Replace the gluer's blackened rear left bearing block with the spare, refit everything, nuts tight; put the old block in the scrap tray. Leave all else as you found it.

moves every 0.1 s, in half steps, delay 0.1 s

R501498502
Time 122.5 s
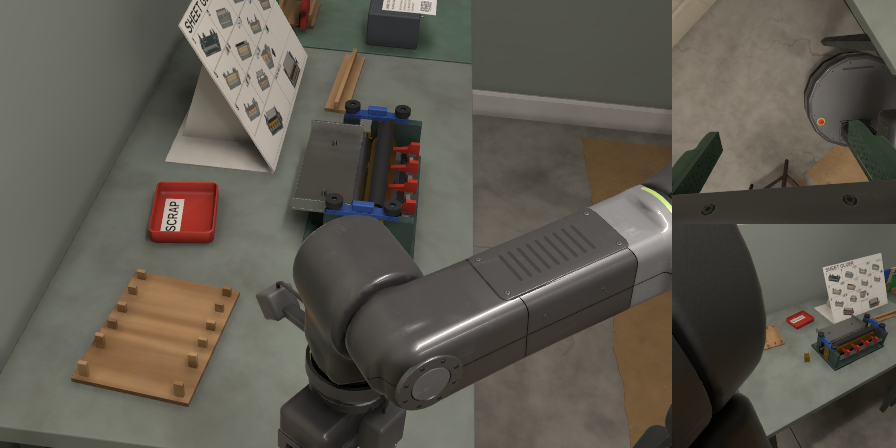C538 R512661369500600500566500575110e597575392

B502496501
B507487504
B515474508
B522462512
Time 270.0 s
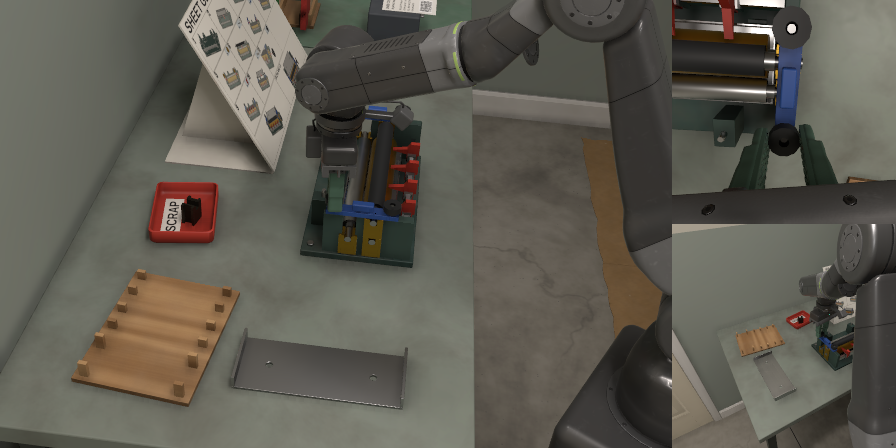C538 R511697515500600500484500401026e575588471

R501500502501454502500
R501500502500406500500
R503498500500382500500
R502498499500378500500
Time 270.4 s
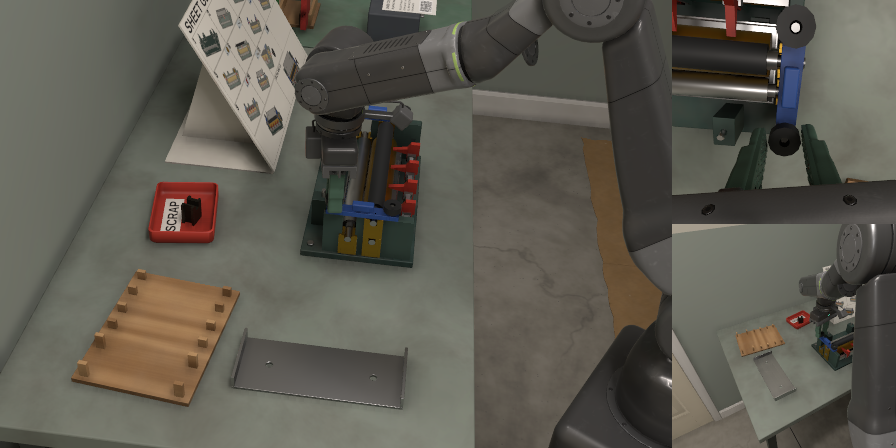C538 R511698515500600500528500404030e575588471

R503498500500378500500
R503498500500378500500
R503498500500378500500
R503498500500378500500
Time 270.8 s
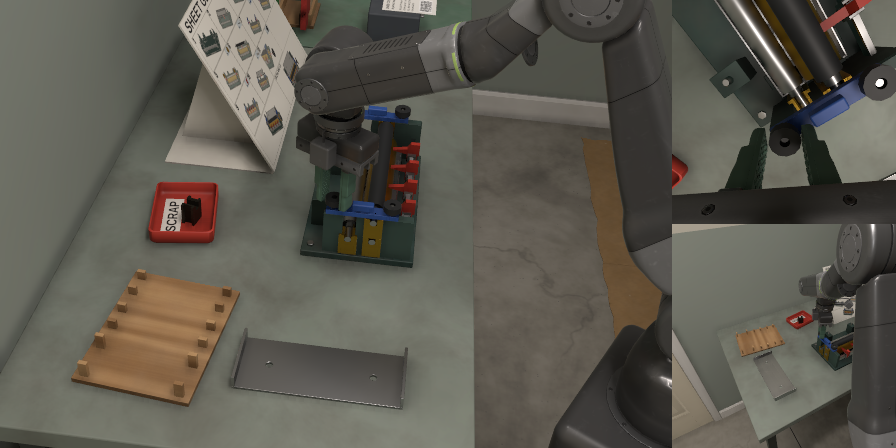C538 R511698515500600500592500462030e575588470

R503498500500378500500
R503498500500378500500
R503500500500378500500
R503500500500378500500
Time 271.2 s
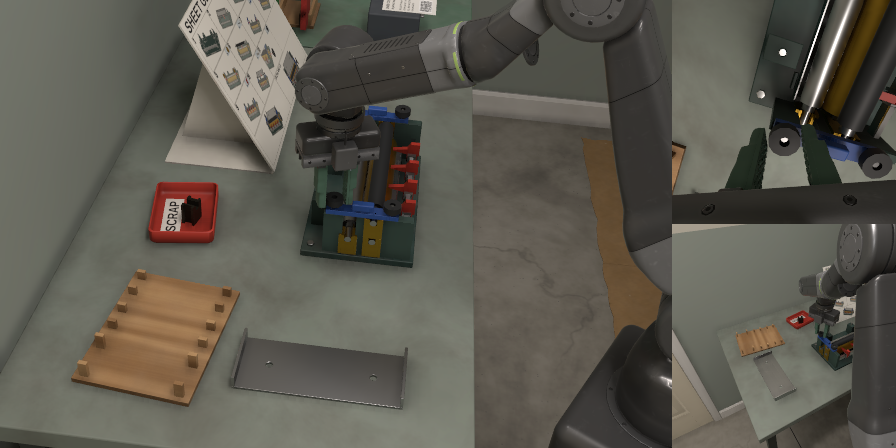C538 R511697515500600500588500548030e575588470

R503498500500378500500
R503498500500378500500
R503498500500378500500
R503498500500378500500
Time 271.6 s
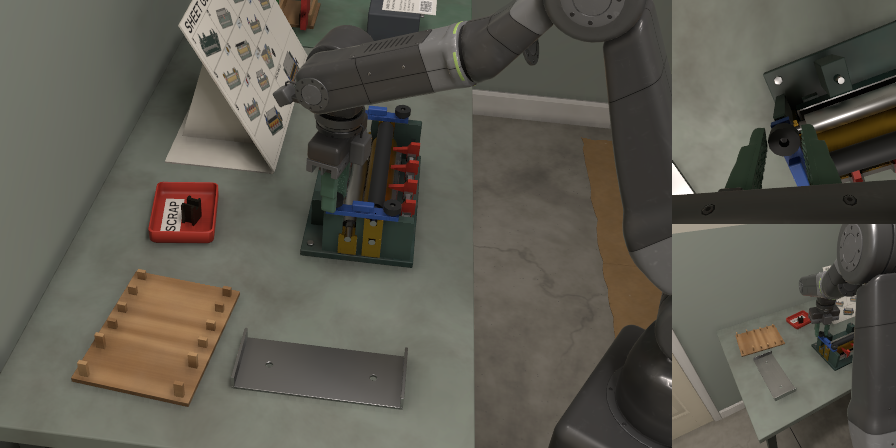C538 R511697515500600500506500600030e575588470

R503498500500378500500
R503500500500378500500
R503500500500378500500
R503498500501378502500
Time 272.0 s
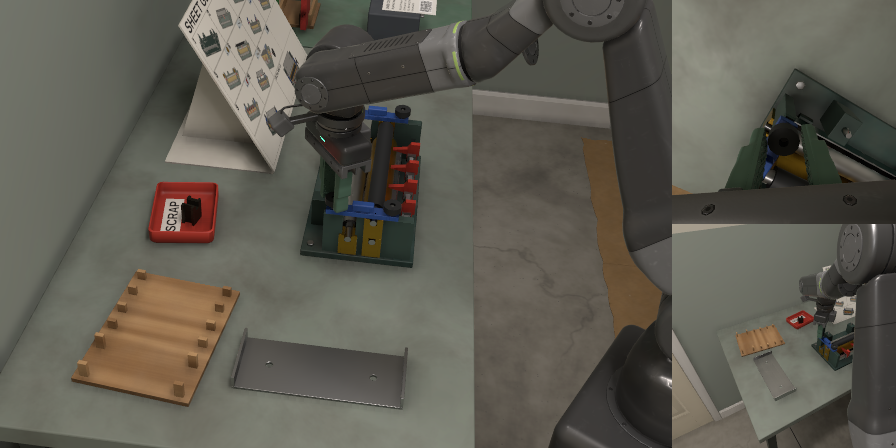C538 R511698515500600500426500567030e575588471

R503498500501378502500
R503498500500378500500
R503500500502378499500
R503498500500378500500
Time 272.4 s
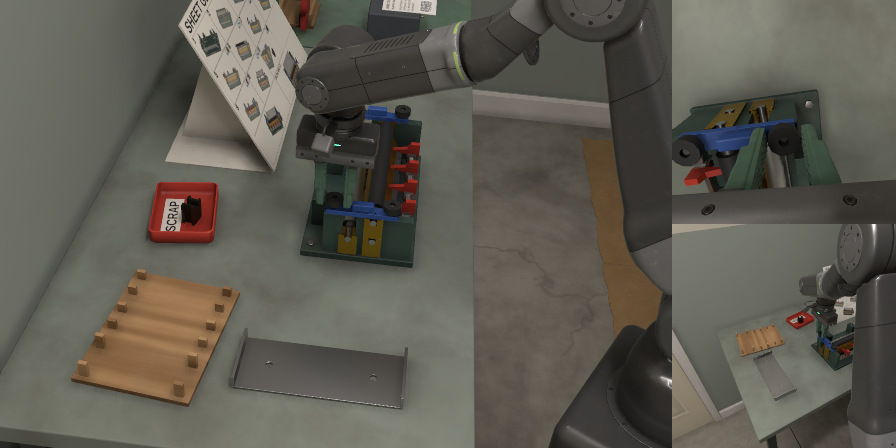C538 R511697515500600500401500484030e575588470

R503498500500378500500
R503498500500386500485
R503500500500428500500
R503498500500472500500
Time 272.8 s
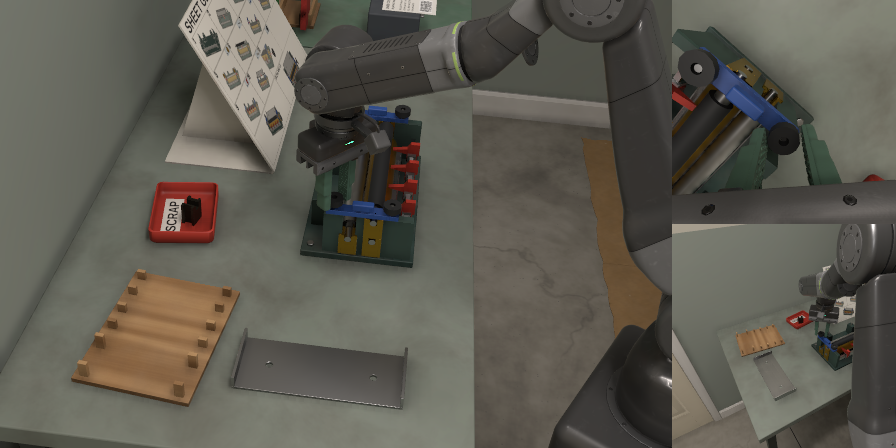C538 R511697515501600500439501421030e575588470

hold
hold
hold
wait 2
R503498500500550503500
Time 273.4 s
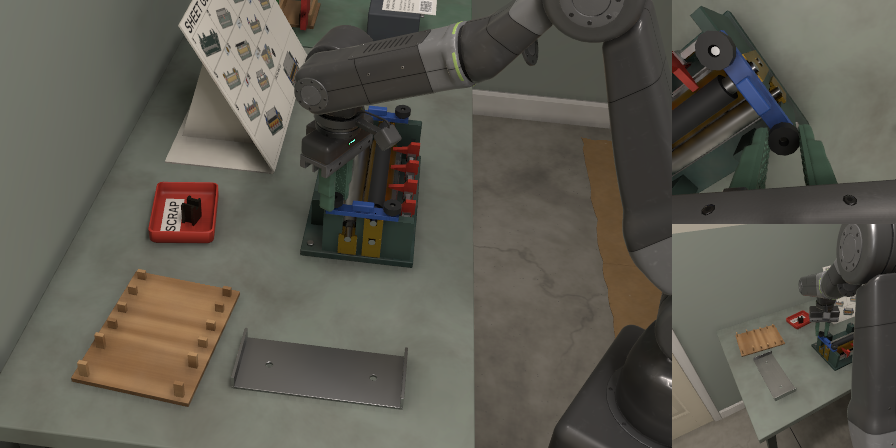C538 R511697515501600500441501419025e575588470

R503498500500600503500
R503498500500620500500
R503498500498622501500
R503498500498622501500
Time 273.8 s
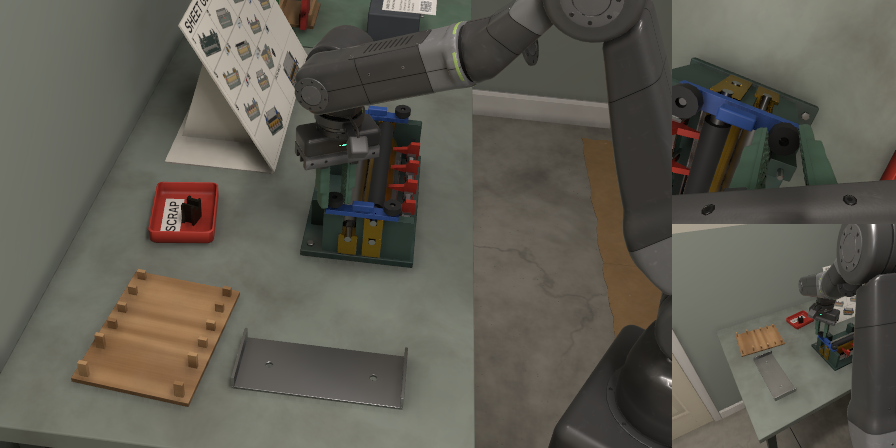C538 R511697515500600500401500486025e575588470

R503498500500622500500
R503498500500622500500
R503498500500622500500
R503498500501622502500
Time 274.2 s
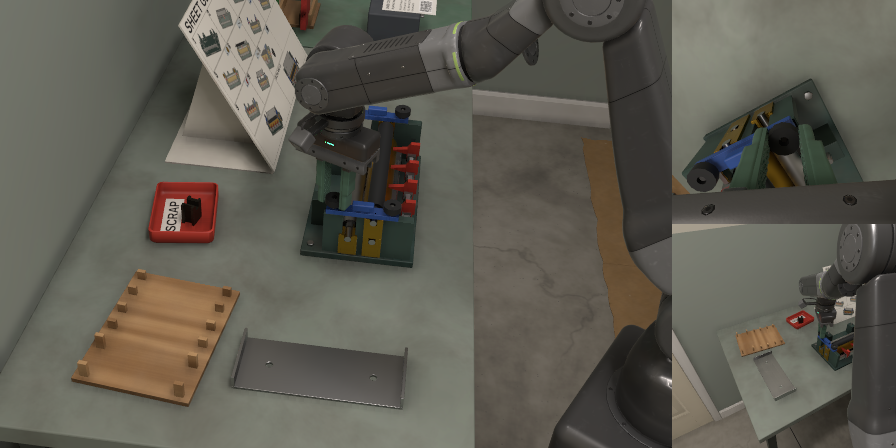C538 R511697515500600500427500568025e575588470

R503498500501622502500
R503498500500622500500
R501498502500622500500
R501498502501624502500
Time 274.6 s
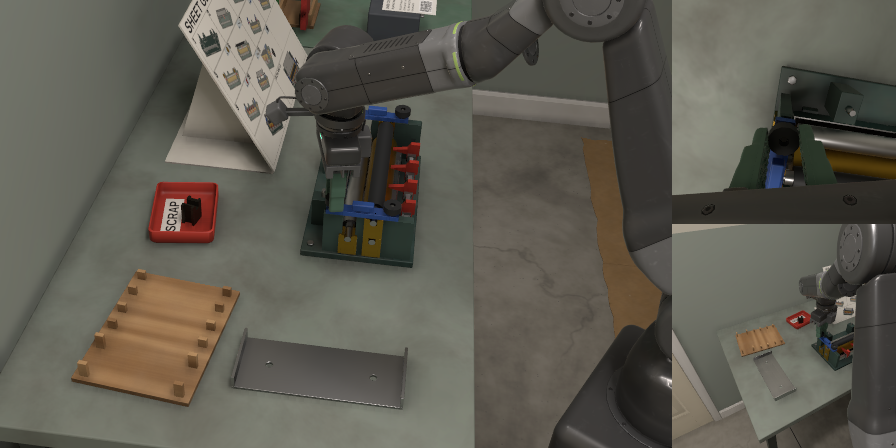C538 R511698515500600500519500598025e575588470

R501498502501624502500
R501498502500622500500
R501498502500622500500
R501498502501622502500
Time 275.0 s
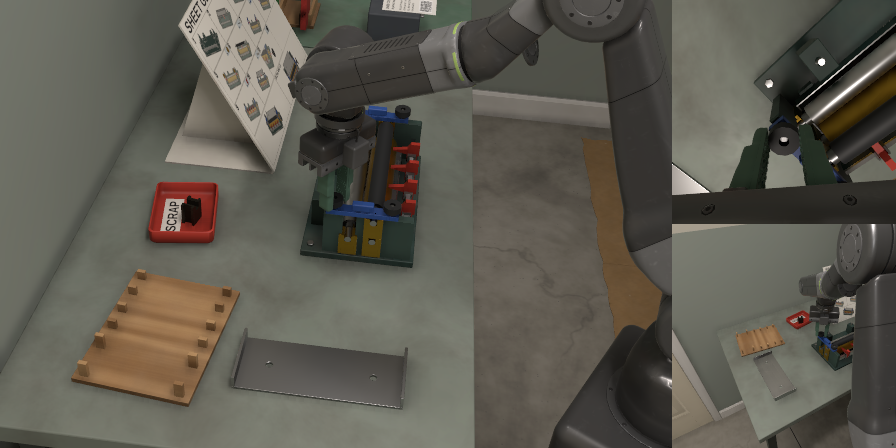C538 R511698515500600500583500556025e575588471

R501498502501622502500
R501498502501622502500
R503498500500622500500
R503498500501622502500
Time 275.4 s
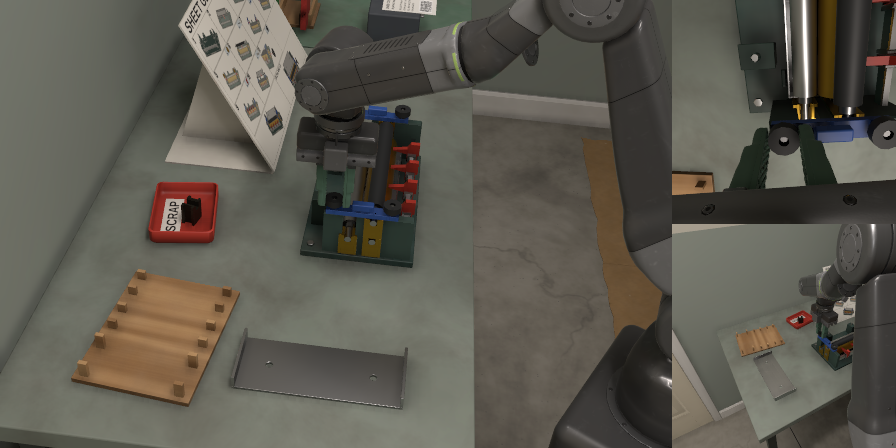C538 R511698515500600500595500470025e575588470

R503498500501622502500
R503498500501622502500
R503498500501622502500
R503498500501622502500
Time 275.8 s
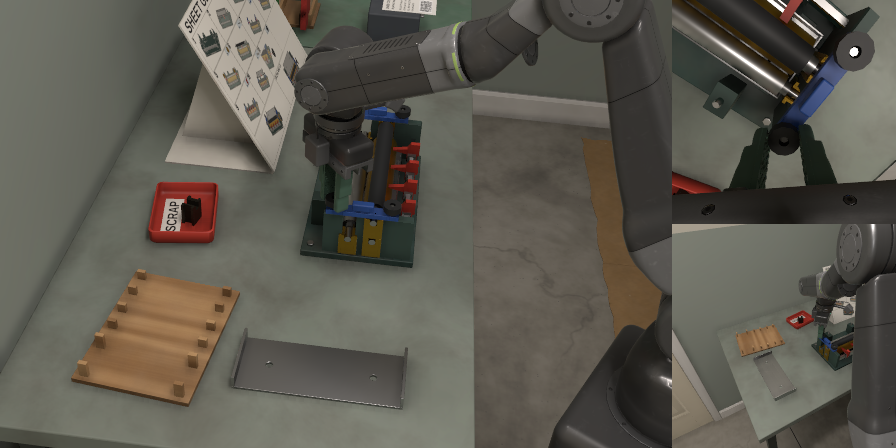C538 R511698515501600500536500407025e575588470

R503498500501614502510
R503498500501572502504
R503498500501528502500
hold
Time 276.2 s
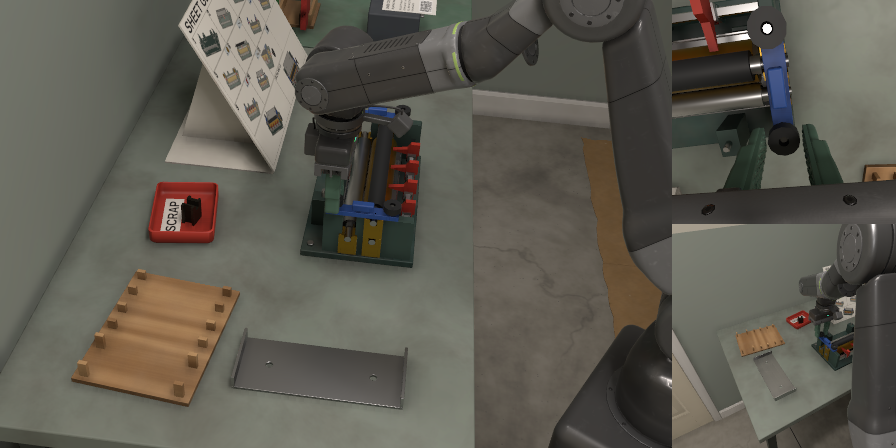C538 R511698515500600500482500402035e575588470

R503500500500500500500
hold
R501500502500492500500
R501498502500450500500
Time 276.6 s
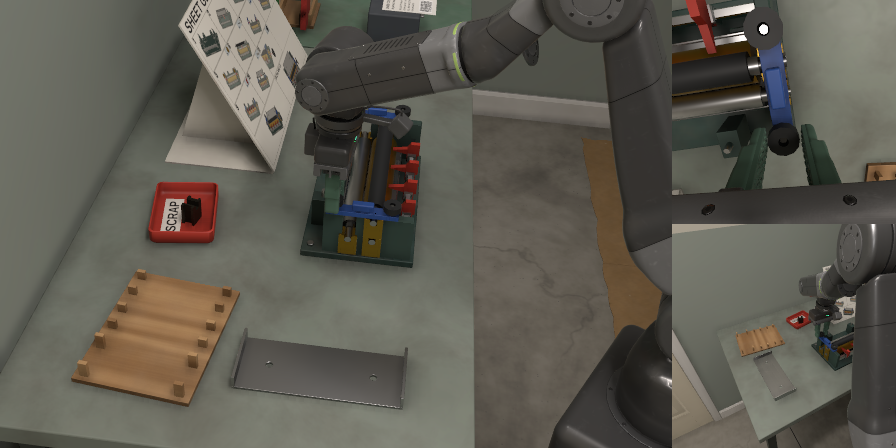C538 R511698515500600500484500401029e575588470

R503498500500404500500
R503498500500382500500
R503498500500378500500
R503500500500378500500
